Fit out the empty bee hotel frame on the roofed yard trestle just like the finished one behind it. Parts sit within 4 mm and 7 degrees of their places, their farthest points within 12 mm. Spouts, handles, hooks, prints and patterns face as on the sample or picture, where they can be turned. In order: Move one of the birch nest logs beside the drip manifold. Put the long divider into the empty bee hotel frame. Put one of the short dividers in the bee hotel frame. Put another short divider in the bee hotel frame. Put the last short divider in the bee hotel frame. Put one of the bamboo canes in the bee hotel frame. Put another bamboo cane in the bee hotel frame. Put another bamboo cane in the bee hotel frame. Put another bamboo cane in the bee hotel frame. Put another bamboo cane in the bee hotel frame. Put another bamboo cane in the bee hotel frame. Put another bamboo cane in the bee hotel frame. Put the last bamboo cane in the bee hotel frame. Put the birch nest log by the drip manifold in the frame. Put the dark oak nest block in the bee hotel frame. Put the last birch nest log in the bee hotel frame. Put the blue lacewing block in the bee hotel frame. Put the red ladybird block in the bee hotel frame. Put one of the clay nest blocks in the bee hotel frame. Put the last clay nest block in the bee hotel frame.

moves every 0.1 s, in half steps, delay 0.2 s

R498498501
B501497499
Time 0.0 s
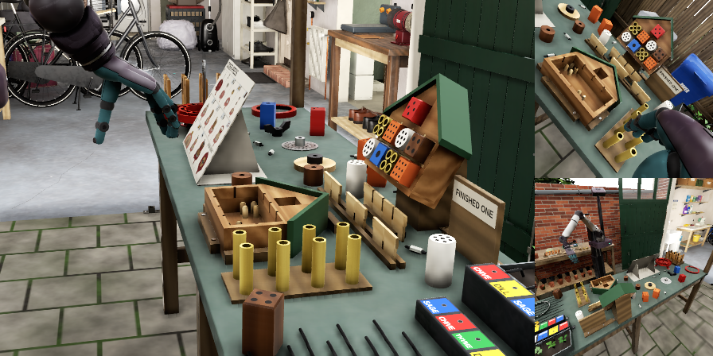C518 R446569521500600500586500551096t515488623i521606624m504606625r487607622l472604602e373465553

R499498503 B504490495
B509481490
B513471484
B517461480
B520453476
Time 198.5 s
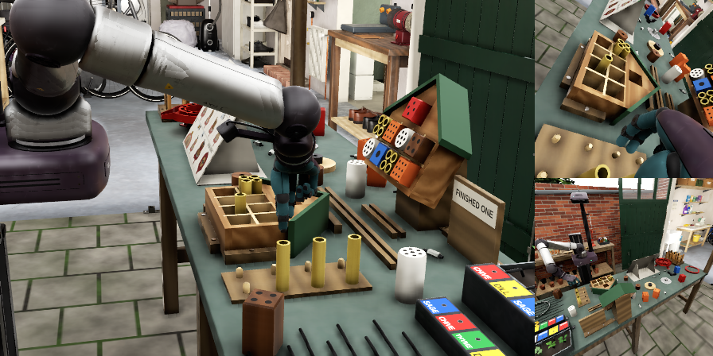C518 R509604519500600500508500600049t515515624i524578625m506579625r490540566l479539560e435520458

R498510501t500505500i500495500m500495500
R498524501
R498544501i500495500
R498556501t500504500i500495500m500495500
R498554501i500495500
R496542501t500503500i500495500m500495500
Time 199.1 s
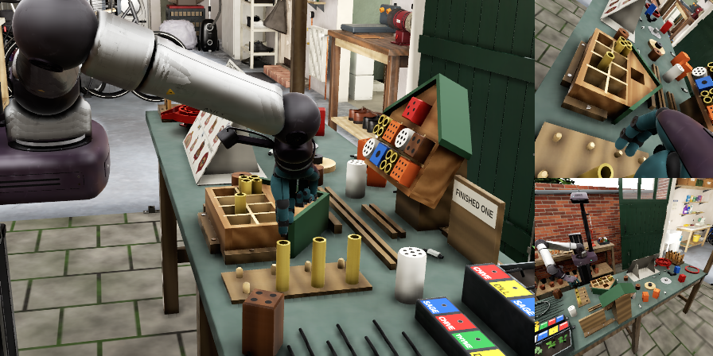C518 R509608519500600500508500600040t515519624i524573625m506574625r490540566l479539560e436522458

R496524501t500503500i500495500m500495500
Rt500504500i500495500m500495500
Rt500504500i500495500m500495500
Rt500504500i500495500m500495500
Rt500504500i500495500m500495500
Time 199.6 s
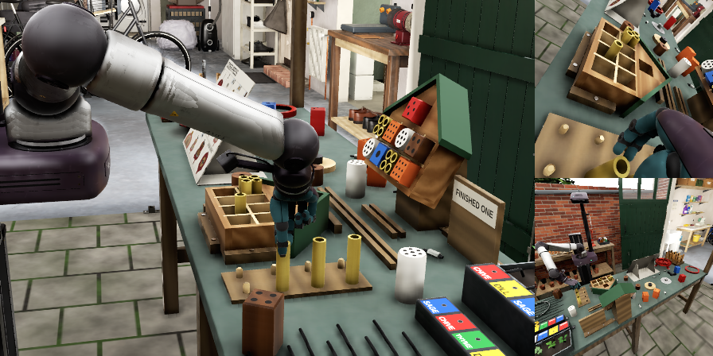C518 R509617519500600500508500600027t515524624i524566625m506566625r490540566l479539560e439526457

Rt500504500i500495500m500495500
Rt500499500i500495500m500495500
Rt500503499i499499499m500499499
Rt501509498i499498499m500498499r500500498l500501498
R499498503t501515496i499497498m500498498r500500497l501500497
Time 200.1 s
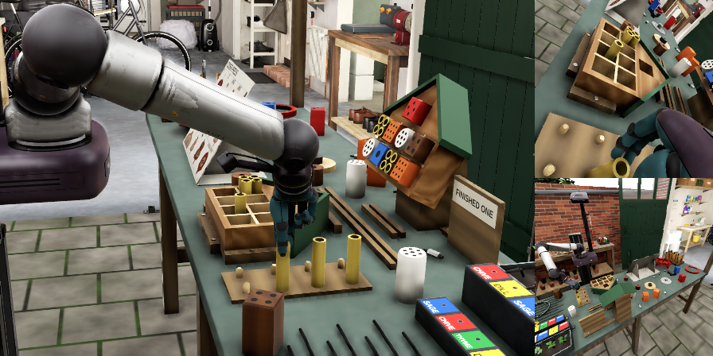C518 R509617519500600500508500600019t515526625i524559626m506560626r490540566l479539560e439526457

R499488503t501512497m500496498l501500497
R499472503500498500500t500511497i499493498m499494497r500500497l501500497
R498446501t500510498r500500497
R496424501500496500500r500500497l500500498e480466505
R493404509499494498500m500495498r500500497l500500498e477456508
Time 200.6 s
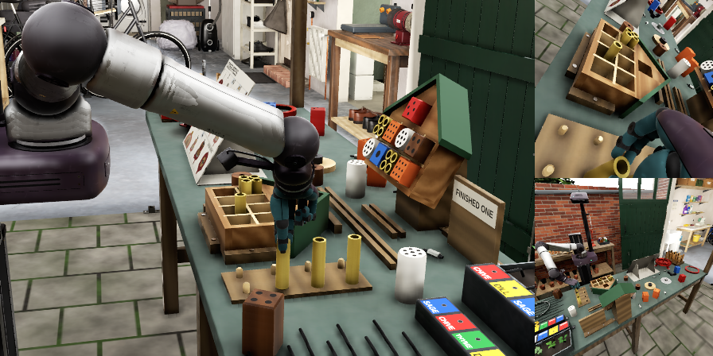C518 R509615519500600500508500600017t515529624i524560625m506561625r490540563l479539556e438525458

R487398524500492500500
R470414559500488500500t501512497i499494498r500501497l500501498
R454442597500486500500
R440466625500482500500
R435478635500482500500r499501499l500501499
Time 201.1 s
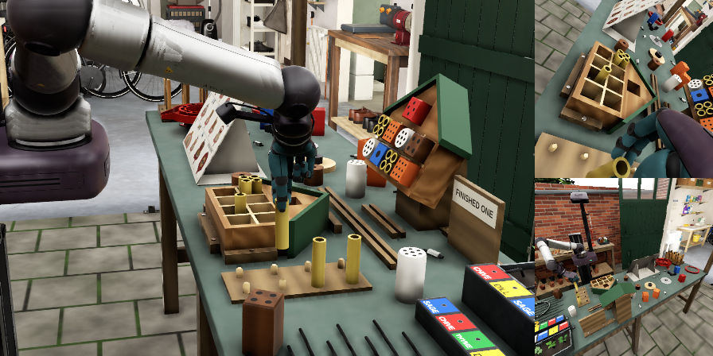C518 R507596523500600500503500600016t515528624i524559625m506560625r490540559l479540553e434515460

R434482638500482500500e540470535
R432484638500482500500
R433486636500482500500r500501499l500501499
R436488631502484499500
R443494615502484499500
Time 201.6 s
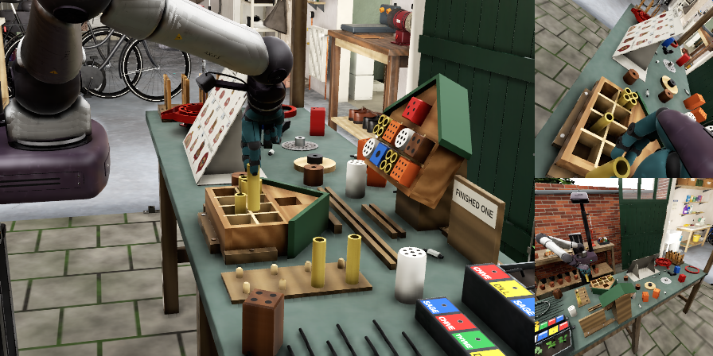C518 R493590551500600499489501599016t515528624i524559625m506560625r490541557l478541552e441507467

R451502596502486499500
R466512565501490502500
R480516539501494502500
R491512516
R495506504502498499500
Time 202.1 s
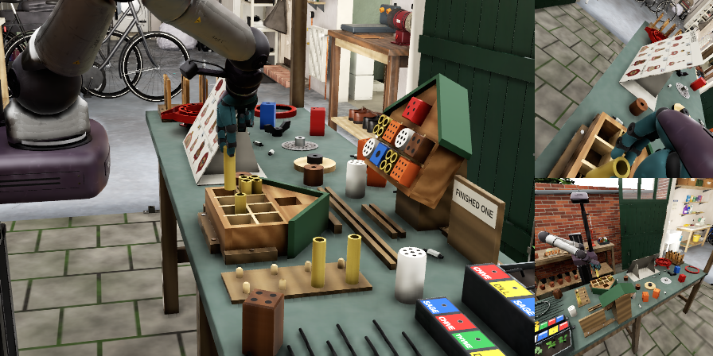C518 R482590576500600499478501598016t515528624i524559625m506560625r490542556l478542551e453502479

hold
hold
hold
hold
hold
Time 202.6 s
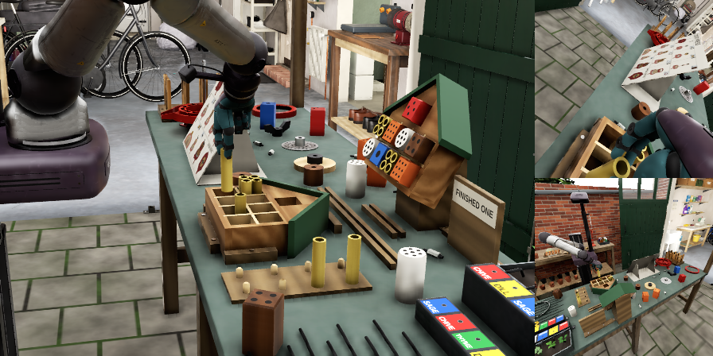C518 R481592578500600500476500597016t515528624i524559625m506560625r490542556l478542551e455502480

hold
R497500499
hold
Rt502512497m500496499r500501499
R497498499
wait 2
R498510501
R498522501499500498500
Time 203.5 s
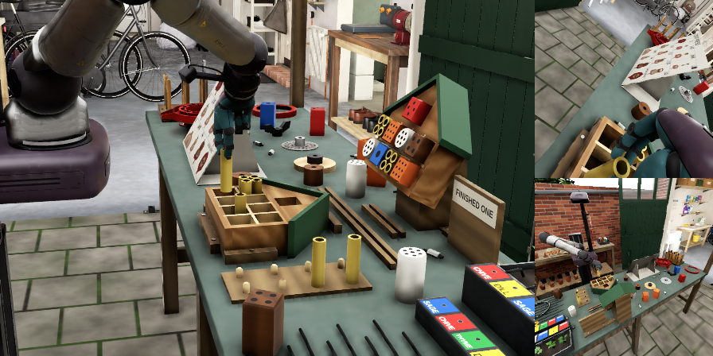C518 R481592577500600500476500597016t515529624i524560625m506560625r490543556l478542551e455503480

R501534504
R505538502
R507542502
R505546502
R497546503
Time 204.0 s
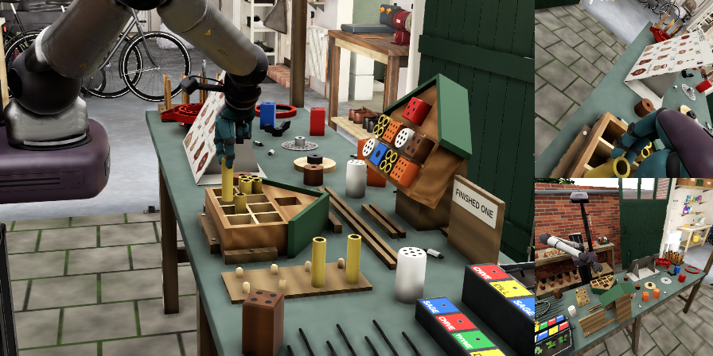C518 R482598578500600500476500597016t515529624i524560625m506560625r490543556l478542551e458504481

R493546505
R491542505
R494540502
R496538501
R497538499
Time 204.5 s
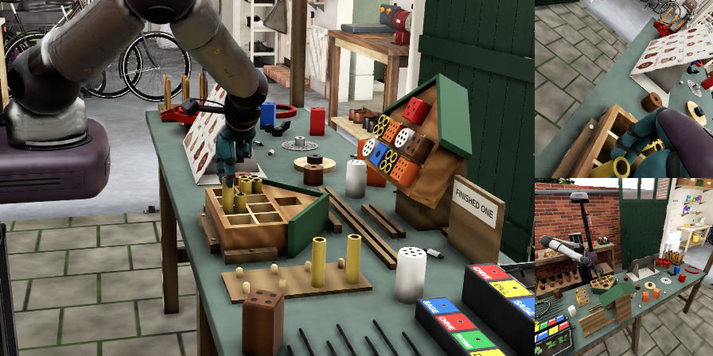C518 R482608579500600500476500597016t515529624i524560625m506560625r490543556l478542551e464509483

R500536500
R499532498
R499520498
hold
R498500501
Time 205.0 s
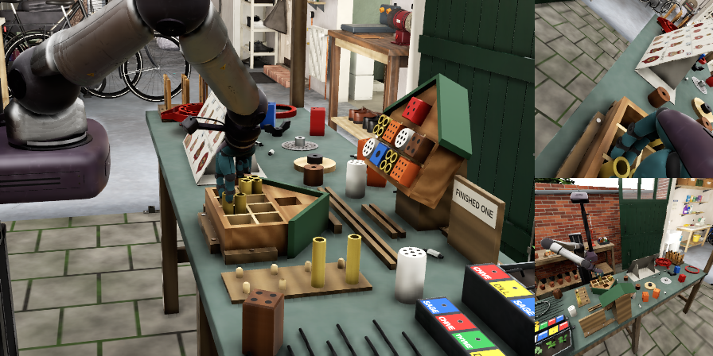C518 R482616579500600500476500597016t515529624i524560625m506560625r490543556l478542551e468513485

hold
hold
R498496501t502509498i499495498m500496499
R497494499t501503500i499498500m500499500
R497486499t500499500i500501500m500501500
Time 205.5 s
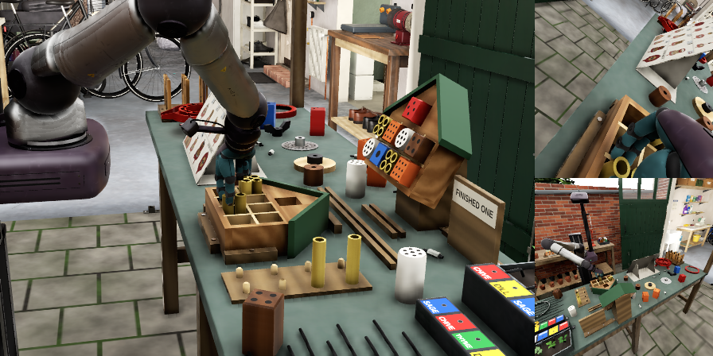C518 R482617579500600500476500597016t515529624i524560625m506561625r490543556l478542551e468514485

R497478499t499497500i500503500m500503500
R499470498t500495500i500505500m500505500
R502466495500502500500t500484499i500519499m500518499r500498504l500498504
R514458480500504500500t500489500i500516500m500515500r500499503l500499503
R532452457500508500500t500494500r500498507l501498506
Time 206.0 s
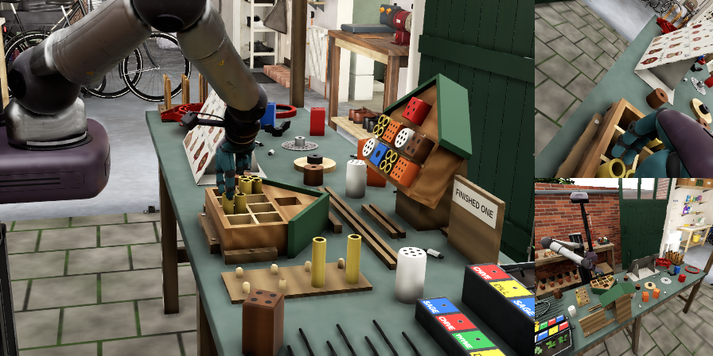C518 R482613579501600500476500597026t515524625i524564626m506565626r490543556l478542551e467512484

R556460425500510500500r500499504l500500503e446508443
R575472399500512500500l500500503e446524436
R586484383500514500500r500500502l500500502
R590486377500514500500r500500502
R590486377500514500500r500500502
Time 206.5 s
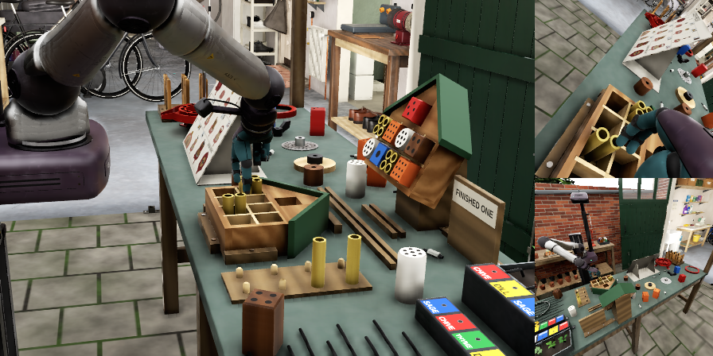C518 R492605565501600500483500599048t515515624i524579626m506578625r490540562l478540557e457511475

R590486377500514500500r500500502l501500501
R589486380498514501500r500500502
R586490383498514501500
R576496397498512501500l500499501
R563504414500510500500e505532490
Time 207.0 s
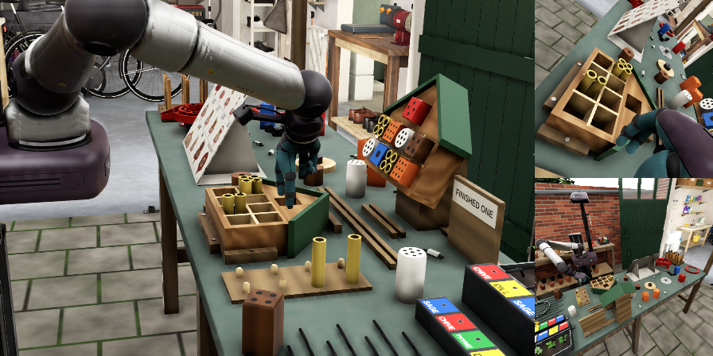C518 R513602538500600500494500600048t515515624i524579626m506578625r490540566l479540559e449517466

R543512442500508500500e508530493
R524516466
R510512486497504499500
hold
R498500501
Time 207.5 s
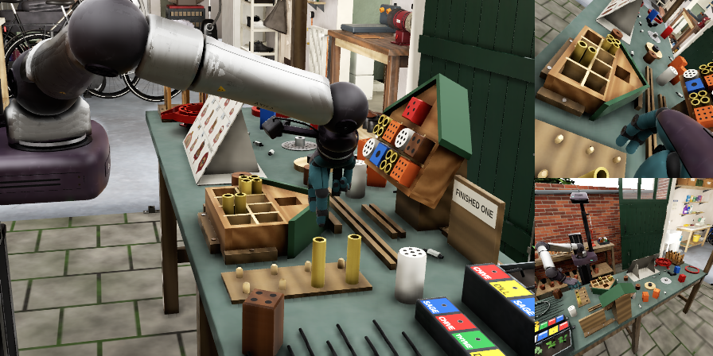C518 R524604522500600501501499600048t515515624i524579626m506578625r490540566l479539560e450523464

hold
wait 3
R497498503
hold
hold
hold
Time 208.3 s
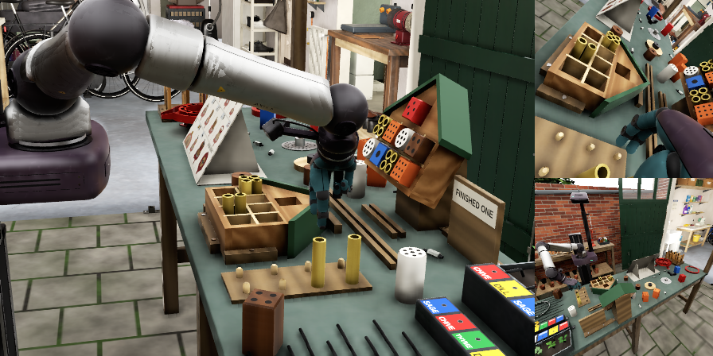C518 R525604522500600500501500600048t515515624i524579626m506578625r490540566l479539560e450523464

R499510503t500505500i499494500m500495500
R499524503
R499544503t500505500i500494500m500495500
R496556501t500504500i500494500m500495500
R496554501t500504500i500494500m500495500
R496542501t500504500i500494500m500495500
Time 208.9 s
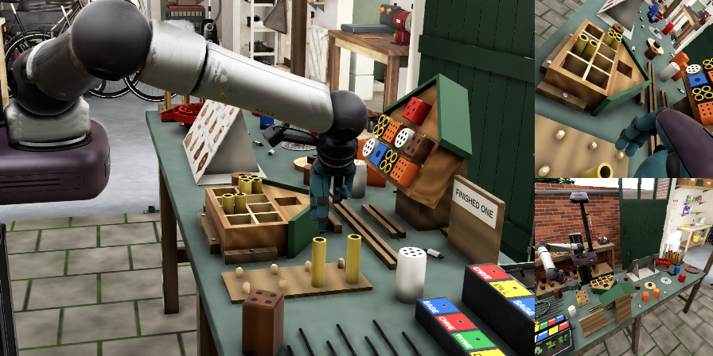C518 R525608522500600499501501600039t515520625i523573626m506573625r490540566l479539560e452525464

R499524503t500505500i500494500m500495500
Rt500505500i500494500m500495500
Rt500505500i500494500m500495500
Rt499505500i500494500m500494500
Rt499500500i500498500m500494500
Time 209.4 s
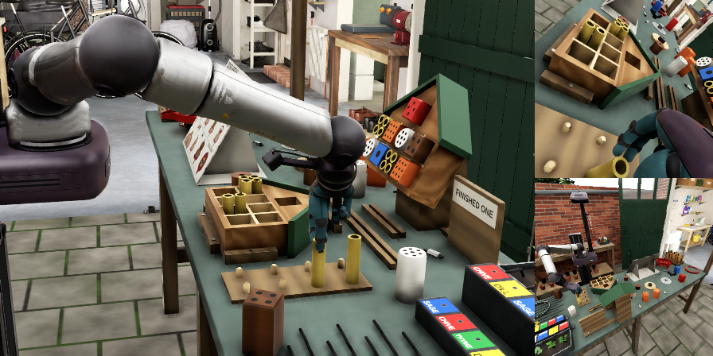C518 R525616523500600500501500600024t516526625i524564626m506566626r490540566l479539560e453530464

Rm500494499
Rt501505499i499496499m500499499
R498496501t501512497i499494498m500499498r500500498l500500498
R498486501m500499499r500500497l501500497
R498468501500498500500t501511497m500497498
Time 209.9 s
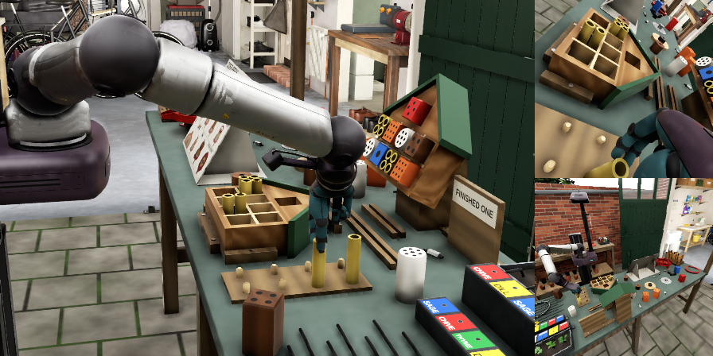C518 R525616523500600500501500600019t515526625i524560626m506559626r490540566l479539560e453530464

R498438501i499494498m500496499r500500497l501501497
R495412504500496500500i499493498r500500497e484460503
R483394519500494500500t502510498l500500498
R468394541500490500500m500496498r500500497l500500498
R444418577500488500500l500500498
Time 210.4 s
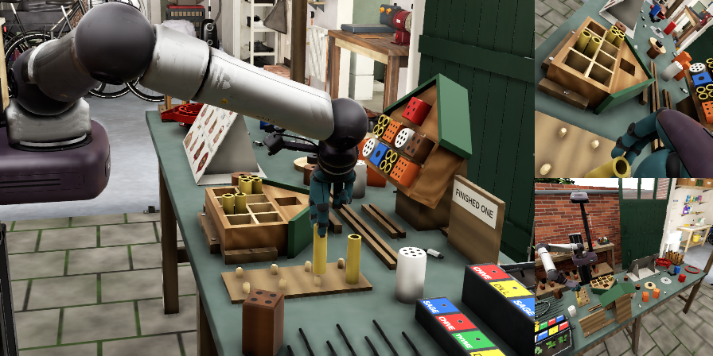C518 R525607523500600500500500600017t514529624i524560626m506561625r490540562l479540556e452525464

R423450608500486500500t502511497i498493498m500496498r500501497l500501498
R408472630500484500500t502512497l500501498
R402480636500484500500r500501498e505462526
R400482637503484501500i499492497l500501499
R402484632503484501500t502513497i499491497m500495498r499501499l500501499
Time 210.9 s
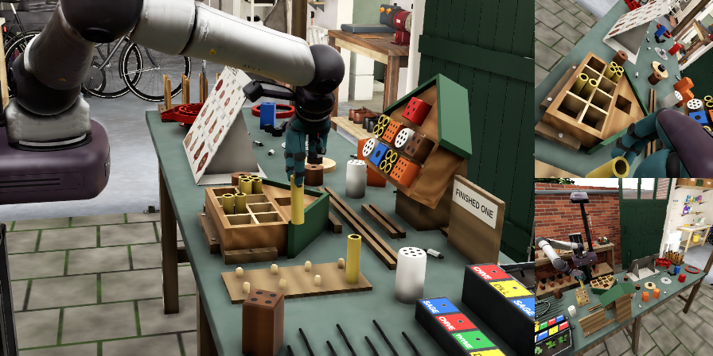C518 R513592540500600499491501600016t515529624i524560626m506560625r490541558l479540553e448512468

R411490620503486501500
R423498601500488500500r499501499
R446510570500490500500r500501499
R468516541
R485514518502496499500
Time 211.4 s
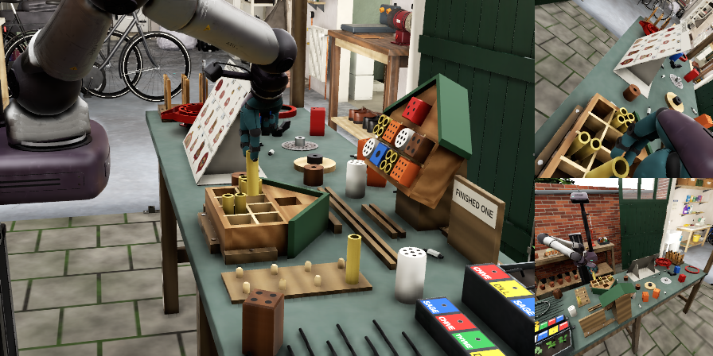C518 R493589568500600500480500598016t515529625i525560626m507560625r490542556l478542551e452505476

hold
hold
hold
hold
hold
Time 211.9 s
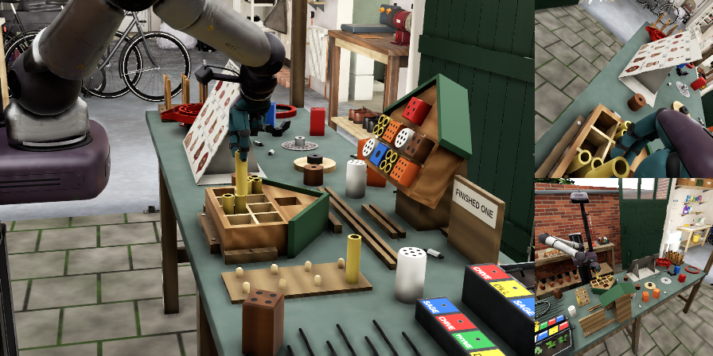C518 R489591573500600500476500597016t515529625i525560626m507560625r490543556l478542551e455505479

hold
R499500498
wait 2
R498510501499500503500
R499522503498500505500
R498534505498500505500
R497538510
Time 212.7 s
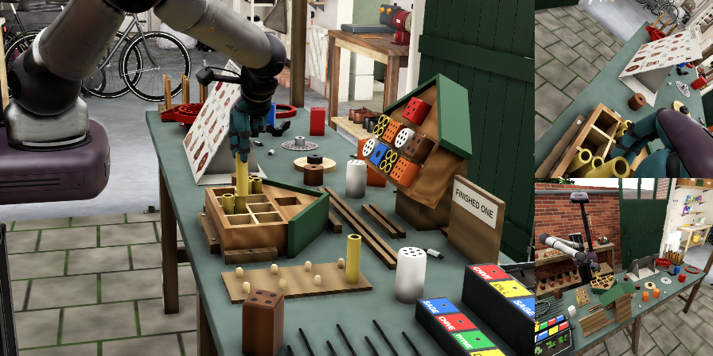C518 R489592573499600500476500597016t515529625i525560626m507560625r490543556l478542551e456505479

R496544508
R496548506
R501548502500500500500t503513496m499496498r500501500
R506546498
R506544498
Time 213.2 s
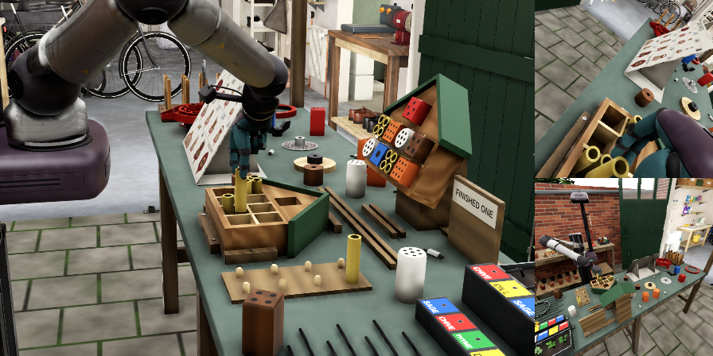C518 R489602574497600499476501597016t515529625i525560626m507560625r490543556l478542551e461509481

R503540497
R497536499
R496530501t502513497i498491497m500497500
R496520501
hold
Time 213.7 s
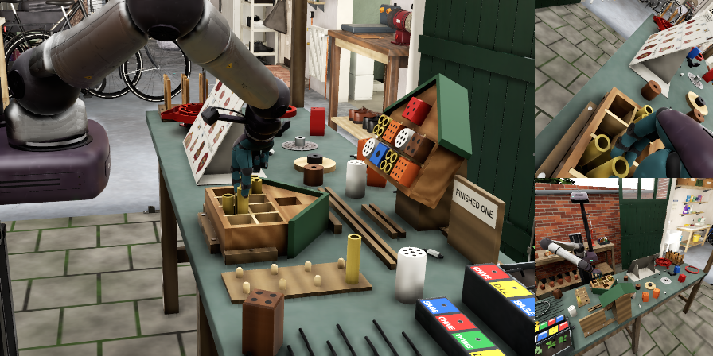C518 R490611574497600499476501597016t516529624i525560626m506560624r490543556l478542551e466514482

hold
hold
R497498499t501507498i499495498m500499499
R497494499t500500499i500499500m500499500
R497486499t500498500i500502500m500502500
R498478501t500496500i500504500m500504500
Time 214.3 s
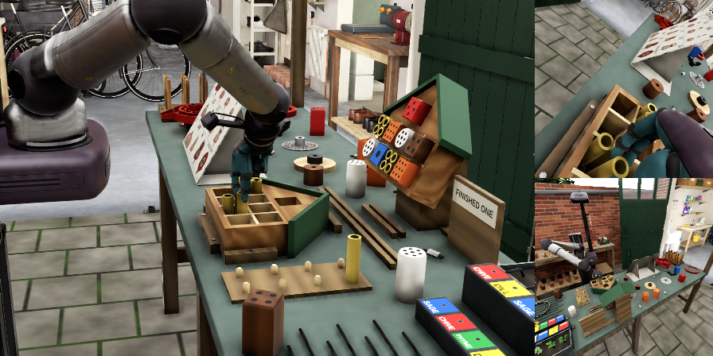C518 R490613574497600499476500597017t515529625i525560626m506560625r490543556l478542551e467515482

R499472498t500491500i500513499m500513500r500499502l500499501
R506470494500502500500t500485500i499518499m500518500r500500504l500499503
R524470477500504500500t500491500i499514500m500514500r500499504l500499503
R546474456500506500500m500507500r500497505l501499505
R571480431499508498500i500501500r500497504l500500503e477520464
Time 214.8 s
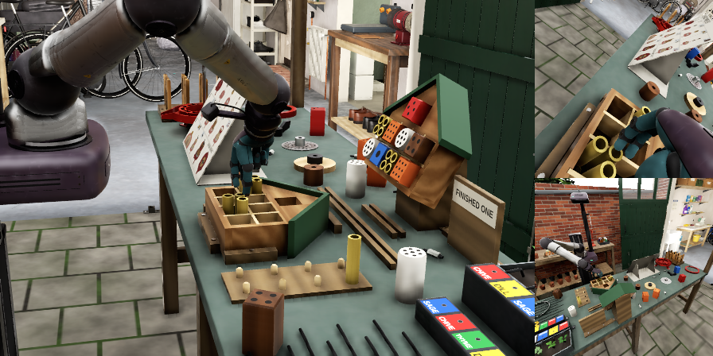C518 R490608573497600499477501597044t515516625i524575625m506575625r490543559l478541553e465513481

R588484414501510497500r500499504l500500503e478528461
R601486401501510497500r500500502e484532465
R604486398501510497500r500500502l500500502e491530475
R606486397499510498500r500500502e498530482
R606488397499512498500l501499502
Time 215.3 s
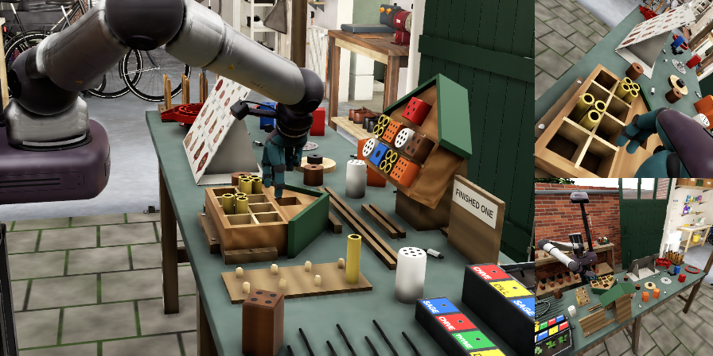C518 R508604557498600500483500599049t515515624i524578625m506579625r490540564l478540558e460516474

R605488400499512498500
R600490403499510498500
R588496414499510498500
R573504430499508498500
R549512451499506498500
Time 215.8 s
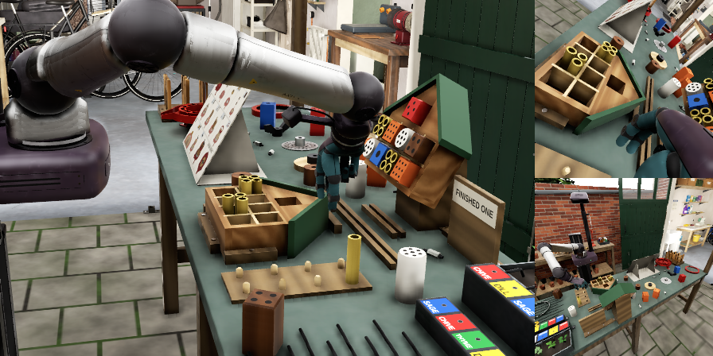C518 R531602534499600500491500600049t515515624i524578625m506579625r490540566l479539560e461523472

R527516474499504498500
R509512490
R501506497
hold
hold
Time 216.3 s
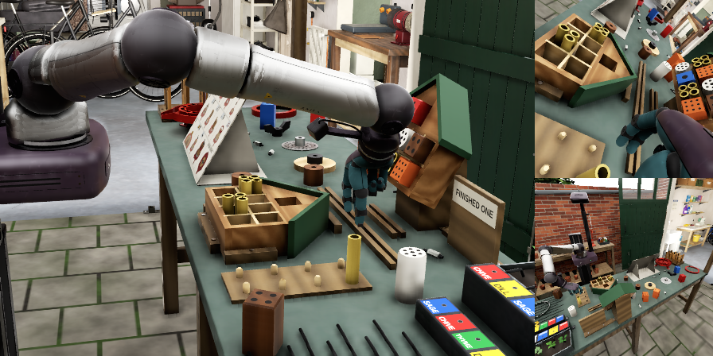C518 R540604526500600500495500600049t515515624i524578625m506579625r490540566l479539560e465528473

hold
hold
hold
R497496503
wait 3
R498510501t500505500i500495500m500495500
R498524501
R499544503t500505500i500495500m500495500
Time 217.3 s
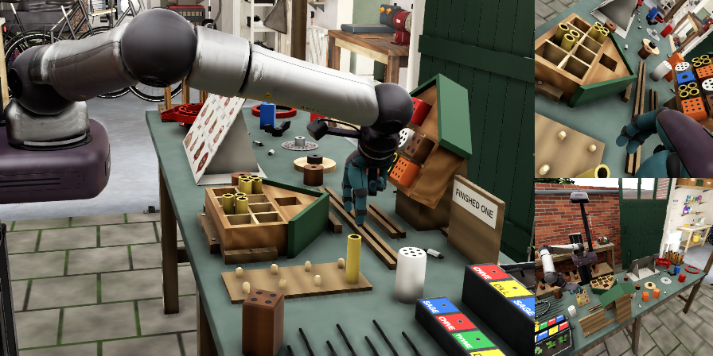C518 R540604526500600500495500600049t515515624i524578625m506579625r490540566l479539560e465528473

R499556503t500504500i500495500m500495500
R497554503t500504500i500495500m500495500e510536499
R496542501t500504500i500495500m501495500e506528498
R496524501t500504500i500495500m501495500e504520499
Rt500505500i500495500m500495500
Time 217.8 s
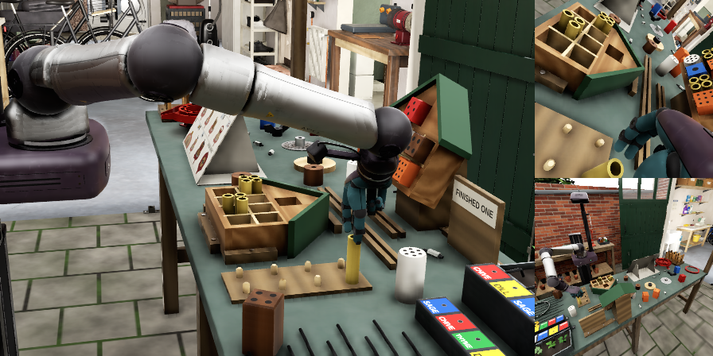C518 R540614526500600500495500600033t515522625i524570625m506570625r490540566l479539560e466533473

Rt500505500i500495500m500495500
Rt499505500i500495500m500495500
Rt499505500i500495500m500495500
R498498501t500502500i500495500m500494500
Rt500503499i499499499m500498499
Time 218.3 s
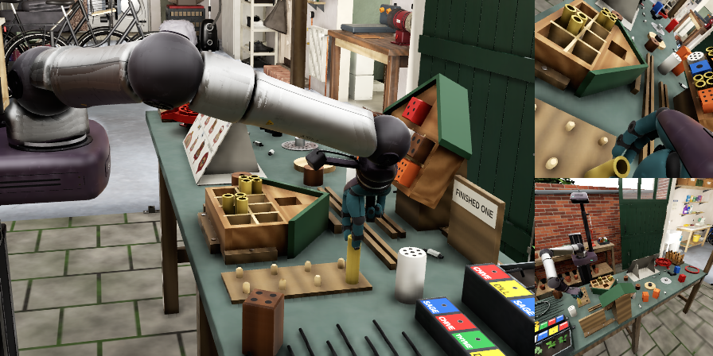C518 R540617526500600500495500600019t515528625i524562625m507563626r490540566l479539560e466536473

Rt501508498i499498499m500498498r500500499l500500499
Rt501513496i499497498m499497497r500500497l500500497
R498496501t501513497i499495499m499495498l501500497
R498486501t501512497m500494498r500500497
R498470501i499494498r500500497l501501498
